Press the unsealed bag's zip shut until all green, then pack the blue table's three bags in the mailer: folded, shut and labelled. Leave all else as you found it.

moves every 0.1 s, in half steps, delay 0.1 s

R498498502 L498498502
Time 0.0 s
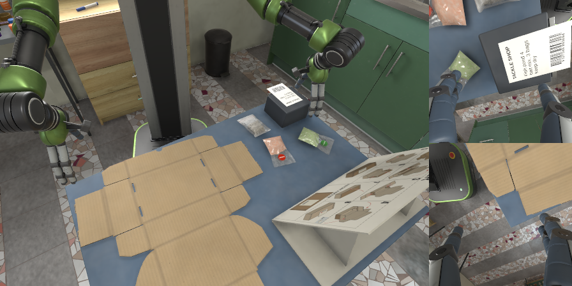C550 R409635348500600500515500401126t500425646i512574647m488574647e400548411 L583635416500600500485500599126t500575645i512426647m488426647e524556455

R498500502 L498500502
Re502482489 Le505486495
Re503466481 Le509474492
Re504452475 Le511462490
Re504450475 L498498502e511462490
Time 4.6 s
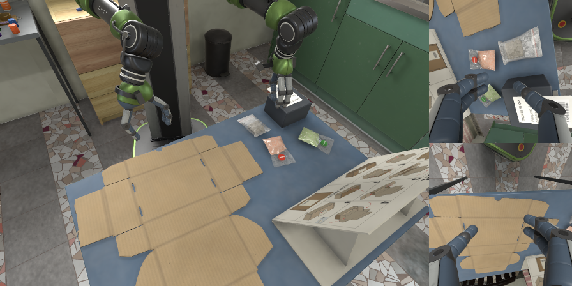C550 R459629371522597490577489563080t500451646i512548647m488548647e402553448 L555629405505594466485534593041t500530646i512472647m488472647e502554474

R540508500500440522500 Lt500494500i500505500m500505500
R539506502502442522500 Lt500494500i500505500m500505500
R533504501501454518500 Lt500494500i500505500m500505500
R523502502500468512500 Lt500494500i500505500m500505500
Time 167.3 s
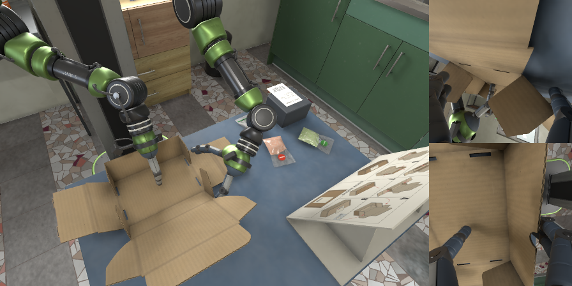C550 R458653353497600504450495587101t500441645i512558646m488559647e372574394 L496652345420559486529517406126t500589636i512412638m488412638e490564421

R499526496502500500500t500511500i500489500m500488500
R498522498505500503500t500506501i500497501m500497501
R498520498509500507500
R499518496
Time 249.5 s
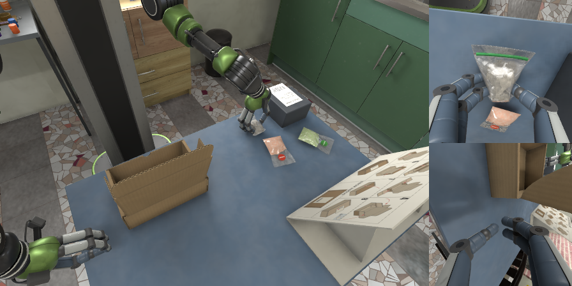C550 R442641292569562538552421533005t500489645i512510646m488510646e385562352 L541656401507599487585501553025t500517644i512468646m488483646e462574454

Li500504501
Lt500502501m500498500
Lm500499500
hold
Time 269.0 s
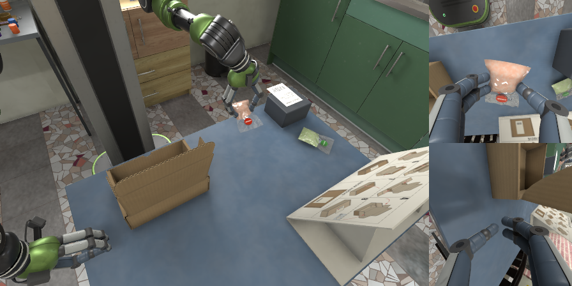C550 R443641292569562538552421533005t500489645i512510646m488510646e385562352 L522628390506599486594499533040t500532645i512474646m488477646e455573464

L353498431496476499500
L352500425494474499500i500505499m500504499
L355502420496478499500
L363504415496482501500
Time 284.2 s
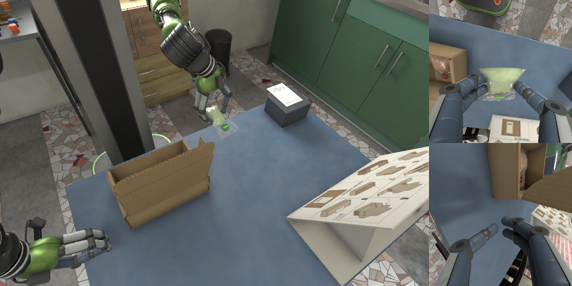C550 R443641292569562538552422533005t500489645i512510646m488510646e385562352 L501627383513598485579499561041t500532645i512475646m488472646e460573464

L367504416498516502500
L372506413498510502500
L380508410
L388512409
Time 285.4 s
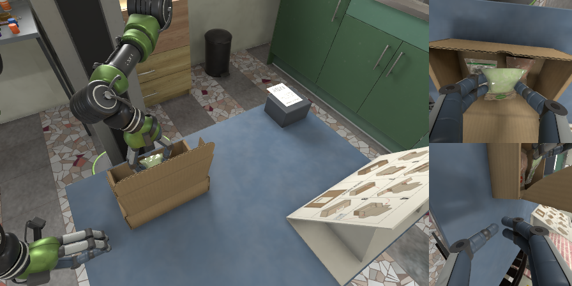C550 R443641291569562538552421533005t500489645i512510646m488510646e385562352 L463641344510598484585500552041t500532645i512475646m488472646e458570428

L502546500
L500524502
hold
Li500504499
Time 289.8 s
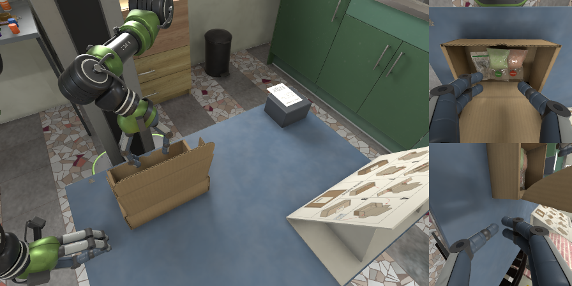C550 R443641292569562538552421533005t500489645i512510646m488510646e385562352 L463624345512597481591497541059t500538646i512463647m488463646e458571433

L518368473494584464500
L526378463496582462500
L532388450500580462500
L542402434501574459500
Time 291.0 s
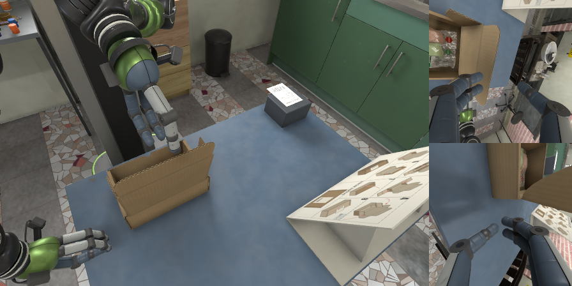C550 R443641292569562538552421533005t500489645i512510646m488510646e385562352 L483575312530586459553449433059t500538646i512463647m488463646e461570427

L524502462500504500500
hold
L500500502
hold
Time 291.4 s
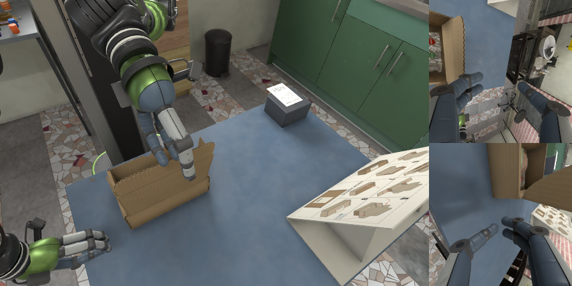C550 R443641291569562538552421533005t500489645i512510646m488510646e385562352 L489575303529586458549449430059t500538646i512463647m488463646e463568420

hold
hold
hold
hold
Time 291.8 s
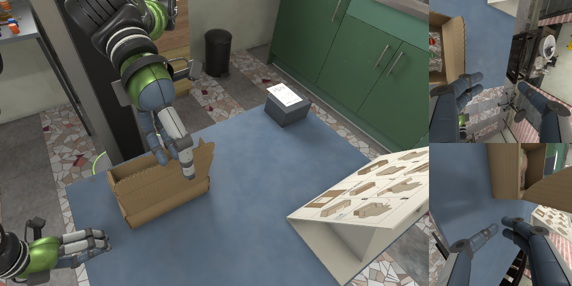C550 R442641292569562538552421533005t500489645i512510646m488510646e385562352 L489575303529586458549449430059t500538646i512463647m488463646e463568420

hold
hold
hold
hold
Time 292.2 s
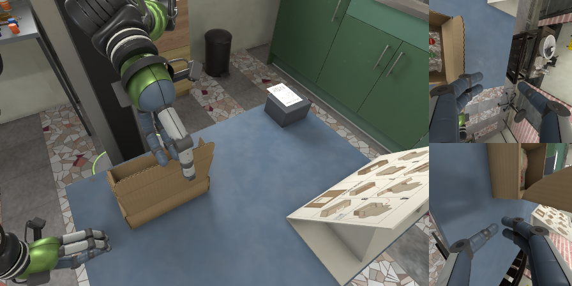C550 R443641291569562538552421533005t500489645i512510646m488510646e385562352 L489575303529586458549449430059t500538646i512463647m488463646e463568420

hold
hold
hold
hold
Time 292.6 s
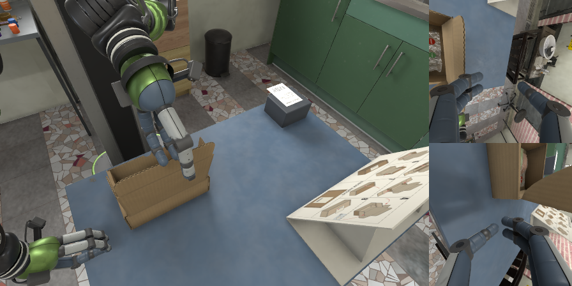C550 R443641291569562538552421533005t500489645i512510646m488510646e385562352 L489575303529586458549449430059t500538646i512463647m488463646e463568420

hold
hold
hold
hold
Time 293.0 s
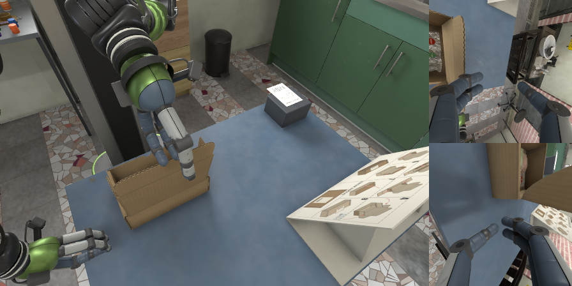C550 R443641291569562538552421533005t500489645i512510646m488510646e385562352 L489575303529586458549449430059t500538646i512463647m488463646e463568420

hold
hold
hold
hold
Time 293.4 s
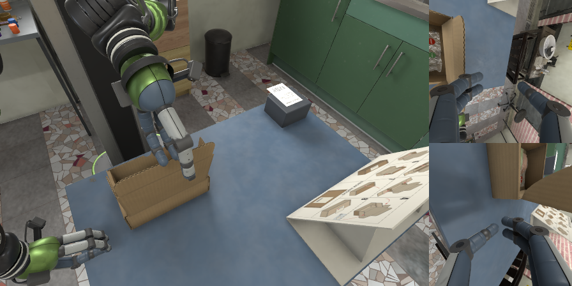C550 R443641291569562538552421533005t500489645i512510646m488510646e385562352 L489575303529586458549449430059t500538646i512463647m488463646e463568420

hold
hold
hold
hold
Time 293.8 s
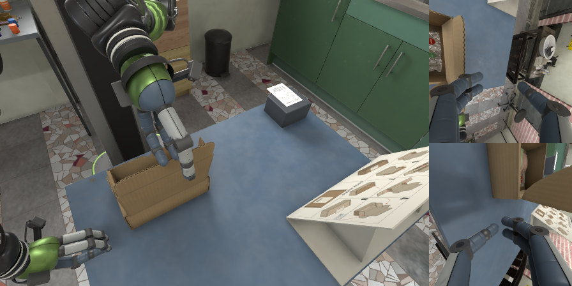C550 R443641291569562538552421533005t500489645i512510646m488510646e385562352 L489575303529586458549449430059t500538646i512463647m488463646e463568420

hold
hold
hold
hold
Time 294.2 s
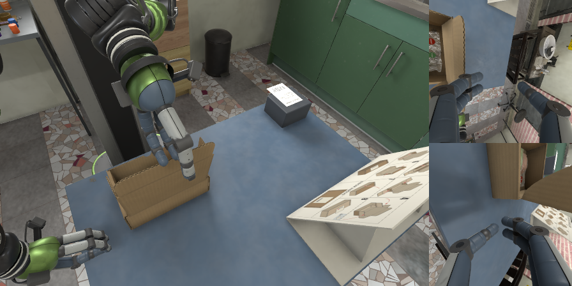C550 R443641291569562538552421533005t500489645i512510646m488510646e385562352 L489575303529586458549449430059t500538646i512463647m488463646e463568420

L504516499
L506534499502498500500
L503544504
L496538513
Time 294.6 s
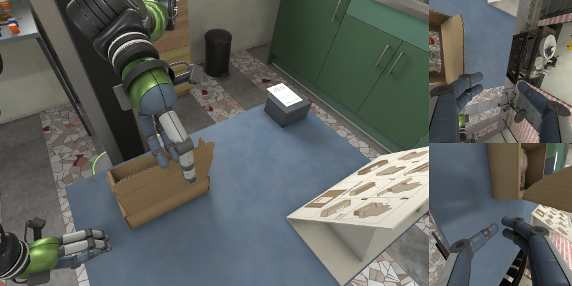C550 R443641291569562538552421533005t500489645i512510646m488510646e385562352 L489577303529586458549449430059t500538646i512463647m488463646e463568420

L486518527498500498500
L480504540495500497500
L475492547491500495500
R503498504 L473492549491500495500
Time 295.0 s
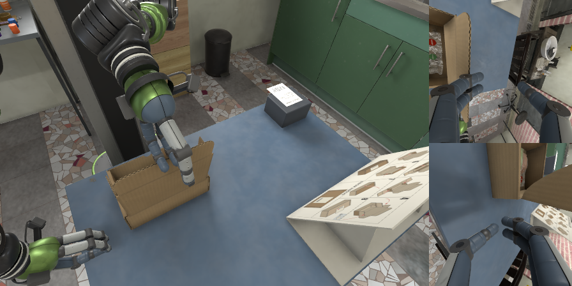C550 R443641291569562538552421533005t500489645i512510646m488510646e385562352 L488581305530586458549448430058t500538646i512464646m488463646e462569424

R516506512 L472492549491500493500
R531512519 L472494549491500493500
R551522530500498498500 L472496549489500492500i500497501
R561526537 L472498549489500492500m500498501
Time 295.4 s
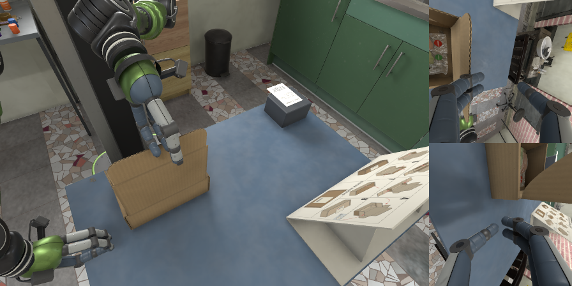C550 R445642293569562538552421533005t500489645i512510646m488510646e386562352 L483580313533582454548443433057t500538646i512465646m488464646e461572433

R564528542500498498500 L474500551489500492500
R557526541500498500500 L473500549489500492500i500497500
R536518537 L475504545487500492500i500497500m500498500
R515508532 L478506540484500490500i500497500
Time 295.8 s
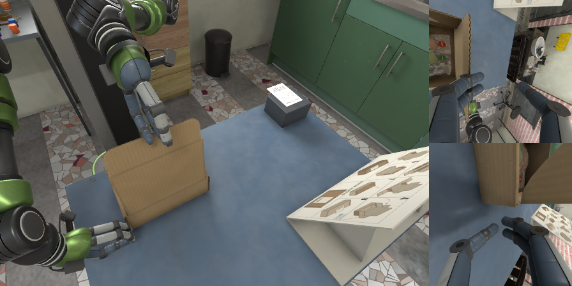C550 R455647299569561539551421534005t500489645i512510646m488510646e390561353 L478579321537578449545437437058t500538646i512464647m488463647e461573443

R500502524 L481508535482500489500i500497500
R495500517 L482508529482500487500i500496500
L485510523486500488500
L492510515489500492500m500497500
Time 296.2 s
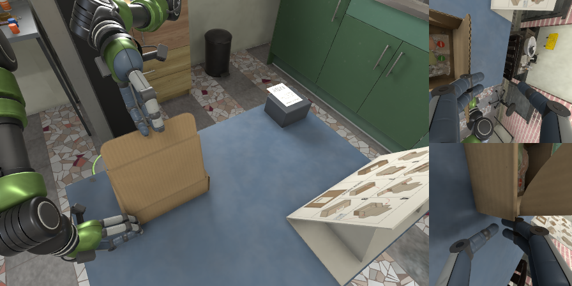C550 R456648303569561539551421534005t500489645i512510646m488510646e390563356 L475580327541570442541429443057t500538646i512464647m488464647e462574451

L497510509493500495500i500495500
L500508502
Li500494501
Li500493501m500495501
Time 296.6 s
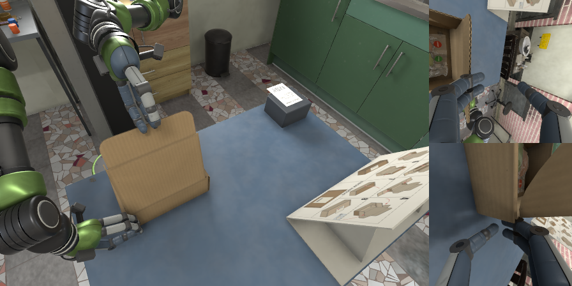C550 R456648303569561539551421534005t500489645i512510646m488510646e390563356 L473580329543566439538425446056t500538646i512465646m488465646e463574454

hold
Li500492501m500494501
hold
Li500492500m500494500
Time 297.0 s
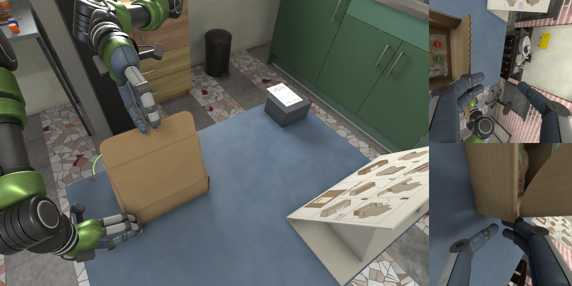C550 R456648303569561539551421534005t500489645i512510646m488510646e390563356 L473580329543566439538425446057t500538646i512465647m488464647e463574454

hold
Li500492500m500494500
hold
hold
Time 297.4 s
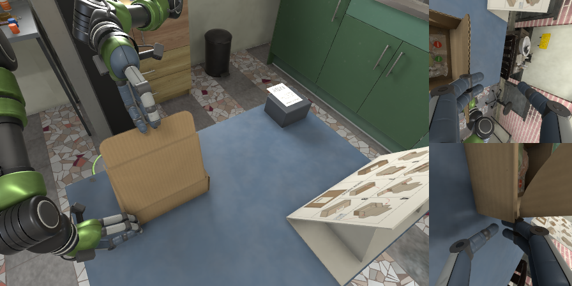C550 R456648303569561539551421534005t500489645i512510646m488510646e390563356 L473580329543566439538425446058t500538646i512464646m488463647e463574454

hold
hold
Li500492501
hold
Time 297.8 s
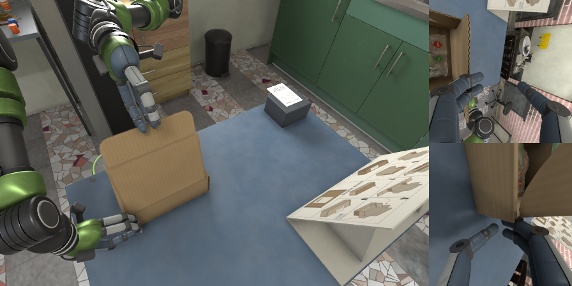C550 R456648303569561539551421534005t500489645i512510646m488510646e390563356 L473580329543566439538425446058t500538646i512463646m488463646e463574454

hold
hold
hold
hold
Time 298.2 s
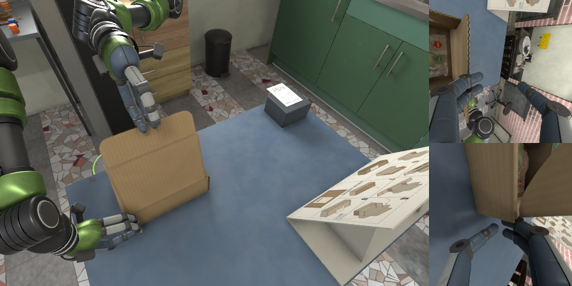C550 R456648303569561539551421534005t500489645i512510646m488510646e390563356 L473580329543566439538425446059t500538646i512463647m488463646e463574454

hold
Lm500495501
hold
Li500493500
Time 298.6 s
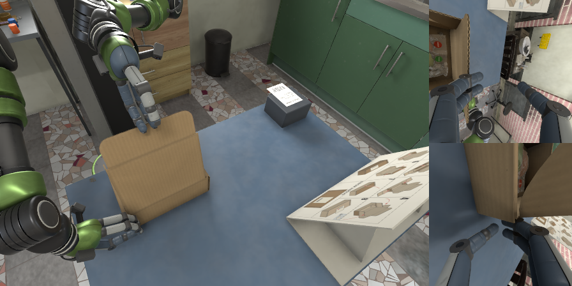C550 R456648303569561539551421534005t500489645i512510646m488510646e390563356 L473579329543566439538425446059t500538646i512463647m488463647e463574454

hold
Lm500496500
hold
hold
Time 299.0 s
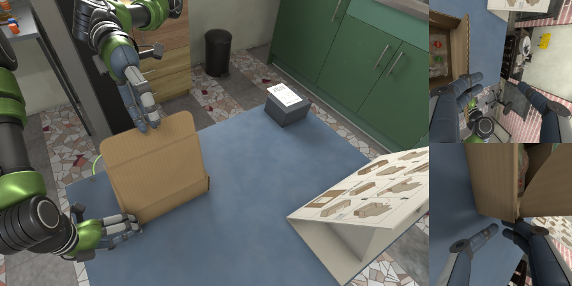C550 R456648303569561539551421534005t500489645i512510646m488510646e390563356 L473579329543566439538425446059t500538646i512463647m488462647e463574454

hold
hold
Li500494501
hold
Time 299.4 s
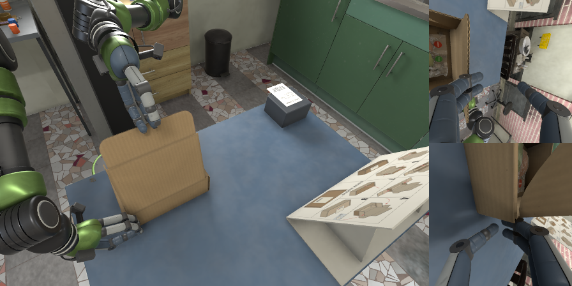C550 R456648303569561539551421534005t500489645i512510646m488510646e390563356 L473580329543566439538425446059t500538646i512463647m488463647e463574454

hold
hold
Lm500496500
hold
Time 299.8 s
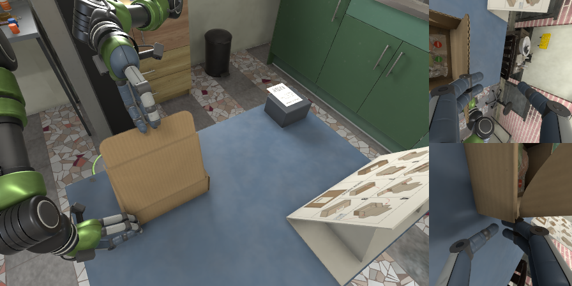C550 R456648303569561539551421534005t500489645i512510646m488510646e390563356 L473580329543566439538425446058t500538646i512463647m488463647e463574454

hold
hold
Li500493500
hold
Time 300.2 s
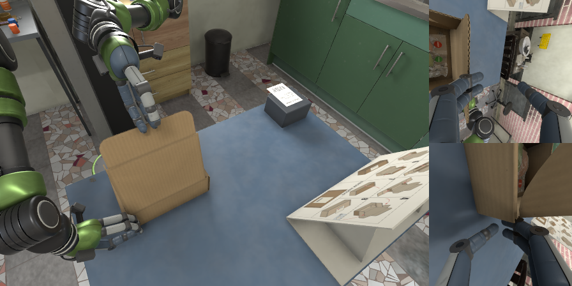C550 R456648303569561539551421534005t500489645i512510646m488510646e390563356 L473580329543566439538425446058t500538646i512463647m488463647e463574454

hold
hold
hold
hold
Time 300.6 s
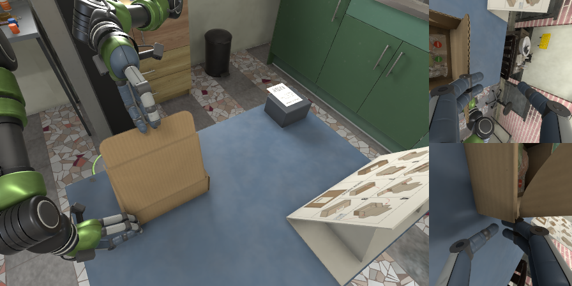C550 R456648303569561539551421534005t500489645i512510646m488510646e390563356 L473580329543566439538425446058t500538646i512463647m488463647e463574454

hold
Lm500496501
hold
hold
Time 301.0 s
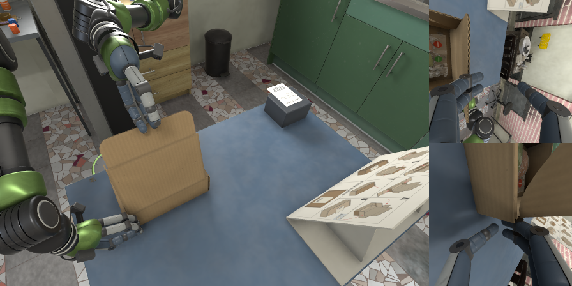C550 R456648303569561539551421534005t500489645i512510646m488510646e390563356 L473580329543566439538425446058t500538646i512463647m488463647e463574454

hold
Lm500496500
hold
hold
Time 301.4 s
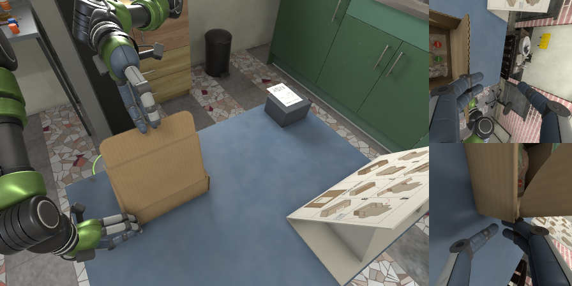C550 R456648303569561539551421534005t500489645i512510646m488510646e390563356 L473580329543566439538425446058t500538646i512463647m488463647e463574454

hold
hold
hold
hold
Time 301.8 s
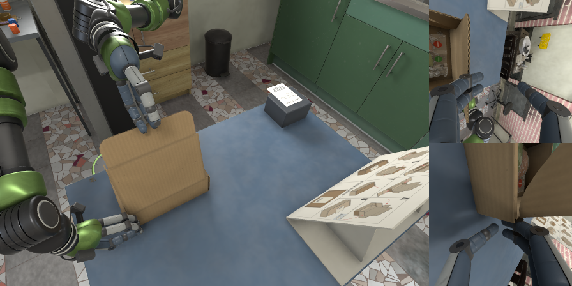C550 R456648303569561539551421534005t500489645i512510646m488510646e390563356 L473580329543566439538425446058t500538646i512463647m488463647e463574454

hold
hold
hold
hold
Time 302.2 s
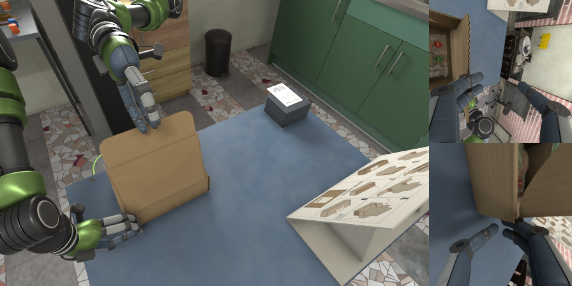C550 R456648303569561539551421534005t500489645i512510646m488510646e390563356 L473580329543566439538425446058t500538646i512463647m488463647e463574454

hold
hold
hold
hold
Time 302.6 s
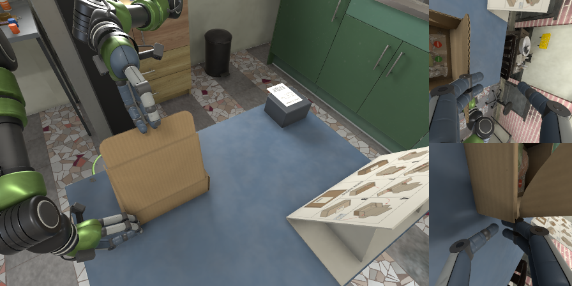C550 R456648303569561539551421534005t500489645i512510646m488510646e390563356 L473580329543566439538425446058t500538646i512463647m488463647e463574454

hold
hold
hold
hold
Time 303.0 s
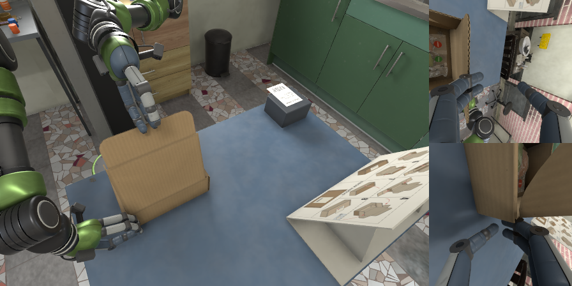C550 R456648303569561539551421534005t500489645i512510646m488510646e390563356 L473580329543566439538425446058t500538646i512463647m488463647e463574454

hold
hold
Lm500495500
hold
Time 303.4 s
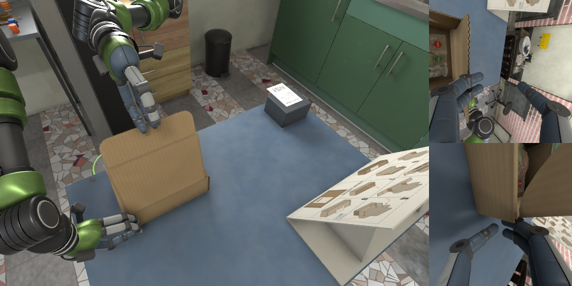C550 R456648303569561539551421534005t500489645i512510646m488510646e390563356 L473580329543566439538425446058t500538646i512463647m488463647e463574454

hold
hold
hold
Li500492501
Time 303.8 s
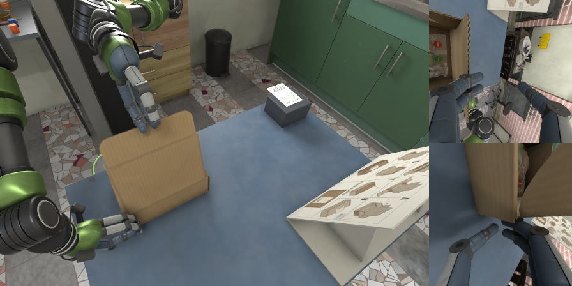C550 R456648303569561539551421534005t500489645i512510646m488510646e390563356 L473580329543566439538425446058t500538646i512463647m488463647e463574454

hold
hold
Li500493500m500496500
hold
